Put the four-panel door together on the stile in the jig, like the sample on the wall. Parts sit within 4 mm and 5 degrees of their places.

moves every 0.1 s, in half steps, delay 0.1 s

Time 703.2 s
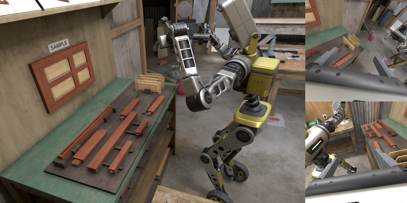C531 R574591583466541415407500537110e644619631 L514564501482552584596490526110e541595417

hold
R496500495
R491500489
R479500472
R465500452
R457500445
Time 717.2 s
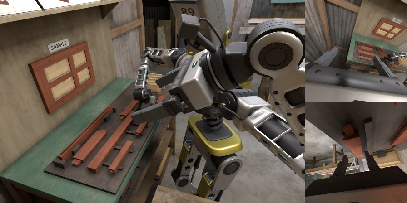C531 R494660522532568566410500543051e491588547 L496543334422552536536490593110e579574306

hold
hold
hold
R502504504
R504510509
R506518517500498500500
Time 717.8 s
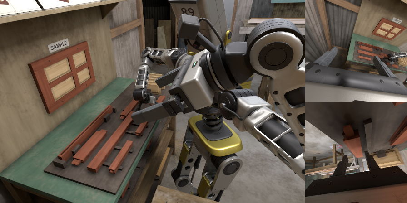C531 R494661522532568566410500543051e492588547 L495543334422552536536490593110e579574306

R508524523
R512528527
R513528529501500502500
R510526526
R510520522
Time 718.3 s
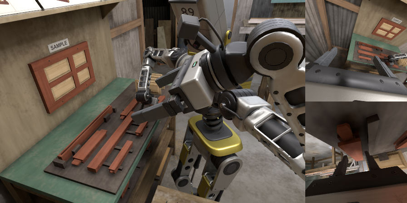C531 R497667528531568566410500543051e494589549 L496543334422552536536490593110e579574306

R507514515
R503508507500500500460
R501504502500500500460
R500500500500500500460
R500500500500500500490
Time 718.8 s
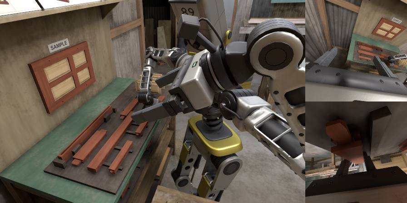C531 R498671531531568567410499543039e496589550 L496543334422552536536490593110e579574306

R500500500500500500490
R500492500500500500490
R500482500
R497468499
R493454494500502504500
R475446483499508516500
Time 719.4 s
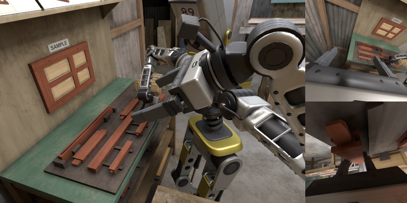C531 R498665531531568566410499543040e498587551 L495543334422552536536490593110e579574306

R454444472498512529500
R433442458497520541500
R414442447495526553500
R403442441494528558500
R399442438490530560500
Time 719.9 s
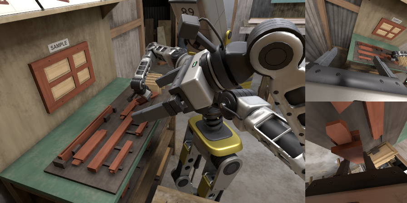C531 R480650520514579560425470558040e498583552 L495543334422552535536490593110e579574306

R397442437485532559500e461488478
R397444437483532558500e461486476
R397446437480532557500e458486471
R397448437479532556500
R396448436475532556500
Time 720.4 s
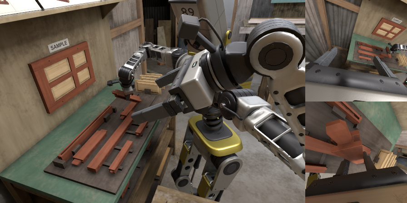C531 R452634503484587547471450582040e488580546 L496543334422552535536490593110e579574306

R395450434472530555500
R396454436470530554500
R396458436467528553500
R399466438467526548500
R408474443467524544500
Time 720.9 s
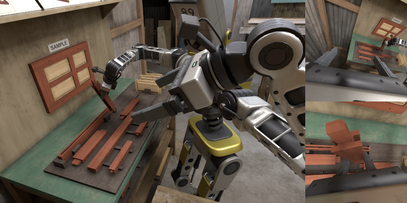C531 R423621486452582532517473595040e477579536 L495543334422552535536490593110e579573306

R426488454472518535500
R446498468479512527500
R468504482488506517500e494506492
R484506490494502507500e495498494
hold
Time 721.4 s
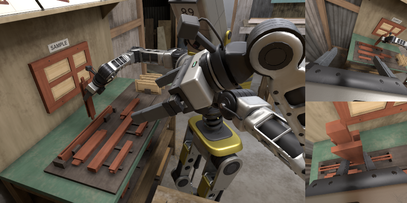C531 R408619476436573524534499594040e472582529 L495543334422552535536490593110e579573306

R500502500
R501500502500500500500
hold
hold
R500504500
R501508502498500501500
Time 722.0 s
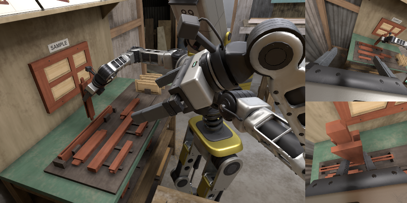C531 R407620476436573523534500594040e472581529 L495543334422552536536490593110e579573306

R501514502
R502518499
R502520499
R500518500
R500518500
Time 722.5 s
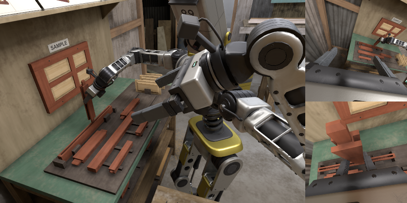C531 R407624476436573523534501594040e472583530 L495543334422552536536490593110e579573306

R500520500
R499520498
R500520500
R500516500
R500512500
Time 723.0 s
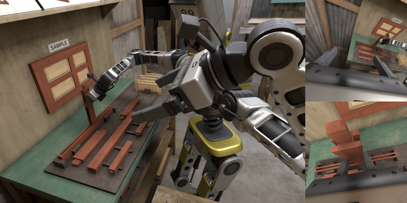C531 R407629476436573523534500594040e472585529 L496543334422552536536490593110e579573306

hold
hold
hold
R498502501500500500520
hold
hold
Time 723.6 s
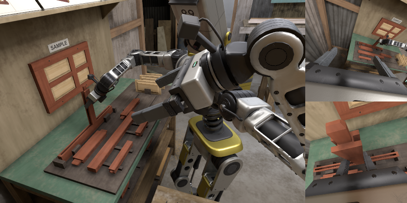C531 R407630476436573523534500594051e472586529 L496543334422552536536490593110e579573306

hold
R504494500
R510490498
R519478494
R532464488
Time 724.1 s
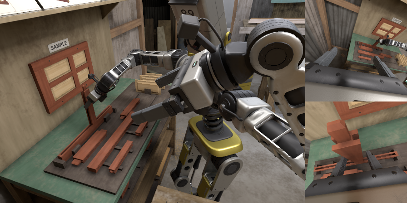C531 R409629476436573523534500594060e472585529 L495543334422552536536490593110e579573306

R543450485500502500480
R552440485
R558430498503500497484
R563422517506502493500e508462514 Le500500500
R564422543509504487500
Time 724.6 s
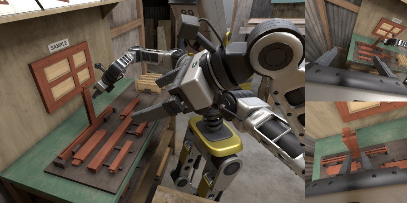C531 R422613473437574524534499594029e472581530 L495543334422552536536490593110e579573306

R560428574512504483500e539460546
R557442600512504479500e561460560
R553460616513504476500
R552476624510504473500
R549488627506504475500
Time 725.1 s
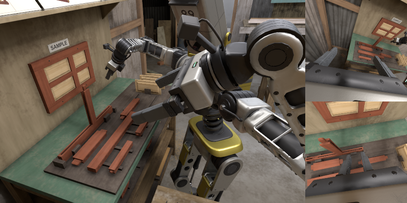C531 R438597497451580534535483592029e485571543 L496543334422552536536490593110e579574306

R549500627503504477500
R550512624499504478500
R551522622497504479500
R555530620495504480500
R556538613492502482500
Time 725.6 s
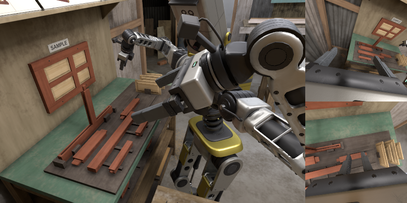C531 R452600531470589535534476591029e514577558 L496543334422552536536490593110e579573306

R556548608489502485500e621500509
R556556604486502489500
R558562599485502491500
R557572591484500494500
R556580584483500497500
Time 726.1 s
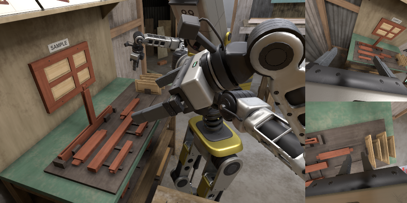C531 R470617562482596521533485593029e550580558 L496543334422552536536490593110e579573306

R553584577484500499500e562524481
R549586568485502500500
R539578552486502504500
R531564539491500504500
R521546526495500502500
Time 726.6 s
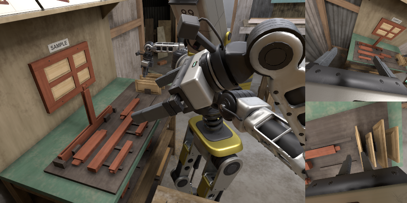C531 R481637578481598509534498594029e561584554 L496543334422552536536490593110e579573306

R511528515496500502500e503516497
R505514506
hold
R500500500500502500500
R500498500
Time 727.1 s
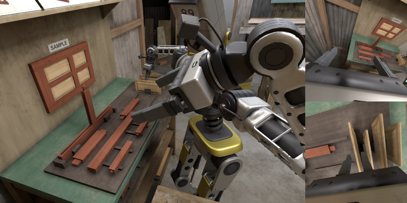C531 R484643581480598506533501594029e562587553 L496543334422552536536490593110e579573306

hold
hold
hold
R498508501
R495518502
R490534502
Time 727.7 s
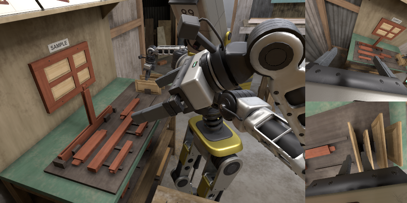C531 R483644581480598507534501594029e562587553 L496543334422552536536490593110e579573306

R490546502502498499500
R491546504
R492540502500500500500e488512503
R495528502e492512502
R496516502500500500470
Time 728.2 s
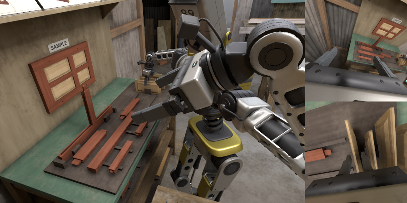C531 R481655582480598507534500594029e559589554 L496543334422552536536490593110e579573306

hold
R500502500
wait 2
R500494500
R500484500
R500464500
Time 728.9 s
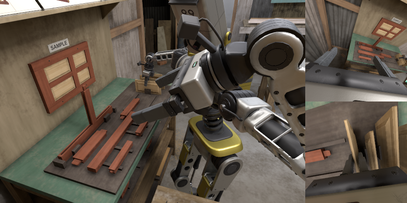C531 R481656582480598507534500594015e558589554 L495543334422552536536490593110e579573306

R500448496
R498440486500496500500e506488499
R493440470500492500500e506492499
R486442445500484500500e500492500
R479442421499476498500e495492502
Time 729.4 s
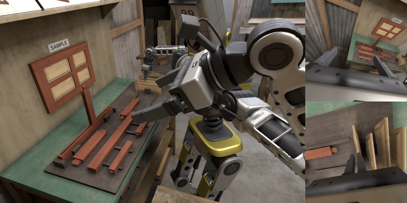C531 R480642579480598506531500595000e560586554 L496543334422552535536490593110e579573306

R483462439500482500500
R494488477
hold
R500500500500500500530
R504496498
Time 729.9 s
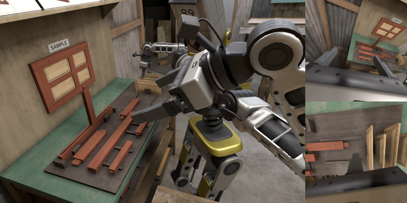C531 R477634568479598504519500598000e559585554 L496543334422552536536490593110e579573306

R508490498
R522474494
R537456490
R552438489500502504500e545500477
R564426491501504506500e558502469
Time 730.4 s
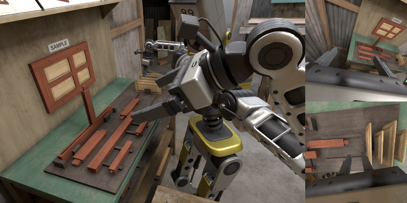C531 R481628566479598504519500598030e564584552 L495543334422552536536490593110e579573306

R565430497502506508500e553502467
R556446507502506510500e545518468
R534478522503508512500e520556477
R509514533504508514500e484600485
R480548542501508513500e467598491
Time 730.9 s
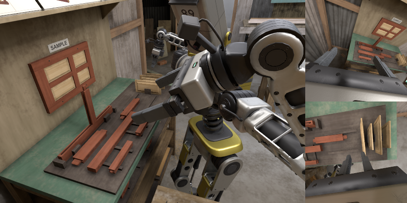C531 R496613567471595508525499597030e576590544 L496543334422552536536490593110e579574306

R456576544501508511500e470562496
R444588541503506507500e474538501
R440588536502504505500e470526507
R443576528502504505500e469518510
R453562522e473514508
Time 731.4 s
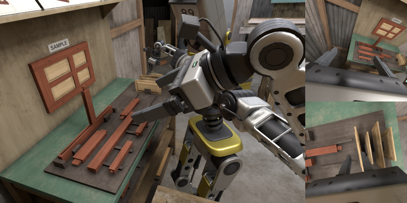C531 R485633578463592511531501595030e567607544 L496543334422552536536490593110e579573306

R469542514e479508507
R482524508e488504503
R492510502
hold
R500500500
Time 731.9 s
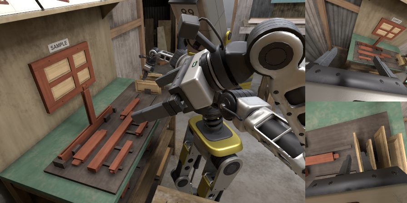C531 R478643582461591513532500595030e563609545 L495543334422552536536490593110e579573306

hold
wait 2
R506500499498500496500
R516500497496500491500
R529500496494502483500
R537502494492502477500
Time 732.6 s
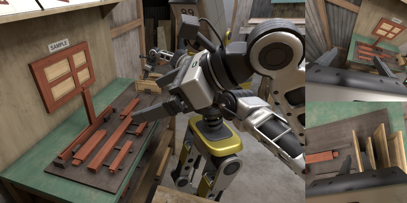C531 R480643581466593511532500595030e563608546 L495543334422552536536490593110e579573306

R533514496493500479500
R522528499494500483500e494496505
R507538501e492508502
R496544502498500496500e493510499
R493542503e493510499
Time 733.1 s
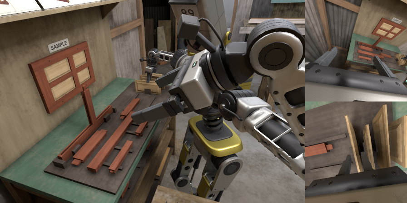C531 R486651581480598506533501595030e562606547 L495543334422552536536490593110e579573306

R492536502
R494524501
R496512502500500500470e502490504
hold
R500502500
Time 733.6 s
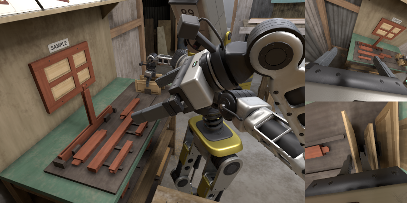C531 R484657581480598506533501595015e561606548 L495543334422552536536490593110e579573306

hold
R500500500
R500492500
R500482500
R500464500
R501450497
R497442488501498502500e500488504
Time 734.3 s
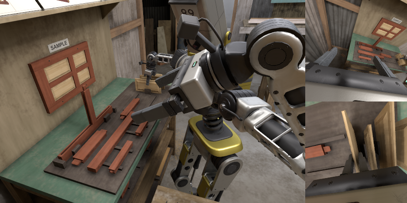C531 R484653581480598506533501595015e561604549 L495543334422552536536490593110e579573306

R492438473500492500500e495494504
R486438445500484500500
R478440422500478500500
R472438405500472500500
R467436394500468500500e479464521
